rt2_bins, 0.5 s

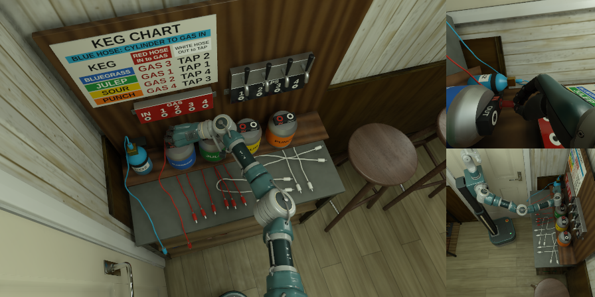R 761 -177 1053, 70 35 -62, -18 93 32, 0, tips 14 36 124, 24 49 125, 6 52 125, -10 41 61, -21 40 55. Base. Camera 215 -93 2057, 37 -21 -91, -49 -87 0

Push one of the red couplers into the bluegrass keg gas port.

0 127 127 120 128 128 128 255 128 128 128 128 128 128 128 128 128 128 128 128 128 128 128 128 128 128
